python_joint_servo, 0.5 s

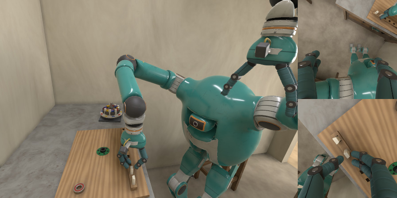R joints 133 45 -102 96 110 -69 126, 497 -32 864, -1 1 -100, 60 -80 -1, 17, tips 0 -17 145, 12 17 146, -12 17 146. L joints 156 86 -71 114 -39 115 -13, 301 219 1180, 0 0 -100, 0 -100 0, 126, tips 0 75 145, 12 -74 147, -12 -74 147. Torso joints 381. Base. Camera 736 333 1286, -59 -73 -34, -80 60 8
right.servo_j([2.322, 0.789, -1.788, 1.684, 1.917, -1.211, 2.191])
right.gripper.move(0.017)
right.move_thumb(0.000, -0.017, 0.145)
right.move_index(0.012, 0.017, 0.146)
right.move_middle(-0.012, 0.017, 0.146)
left.servo_j([2.726, 1.493, -1.241, 1.997, -0.675, 2.010, -0.228])
left.gripper.move(0.126)
left.move_thumb(0.000, 0.075, 0.145)
left.move_index(0.012, -0.074, 0.147)
left.move_middle(-0.012, -0.074, 0.147)
torso.move(0.381)
base.move(0.000, 0.000, 0.000)

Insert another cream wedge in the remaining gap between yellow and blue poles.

right.servo_j([2.311, 0.786, -1.792, 1.684, 1.906, -1.202, 2.195])
right.gripper.move(0.009)
right.move_thumb(0.000, -0.012, 0.145)
right.move_index(0.012, 0.012, 0.146)
right.move_middle(-0.012, 0.016, 0.146)
